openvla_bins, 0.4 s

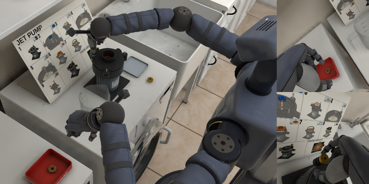R -192 -176 1297, -11 65 75, -22 -75 62, 23, tips 15 22 125, 17 78 126, 6 43 74, -10 41 65, -21 39 59. L -174 132 987, -10 65 75, 87 43 -26, 25, tips 14 -19 125, 15 -74 125, 7 -43 74, -10 -40 66, -22 -39 60. Base. Camera 1059, 11 -65 -75

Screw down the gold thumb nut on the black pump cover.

130 106 147 128 128 128 47 128 128 128 128 126 128 128 128 128 128 128 128 128 128 128 128 128 128 128 128 128 69 128 128 128 128 128 128 128 128 128 128 128 128 128 128 128 128 128 128
